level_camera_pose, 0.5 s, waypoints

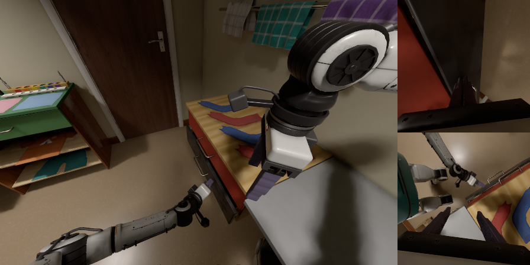R 133 294 166, -4 100 1, 33 0 94, 81. L 59 656 340, 43 54 72, -57 78 -24, 4. Base. Head 0 42. Camera 1196, 0 67 74, 100 0 0
R533574292496600501533500594081 L515664335543554572443578476004 B500500500 E500500

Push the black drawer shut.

L517664336543554572443578476008 E501500
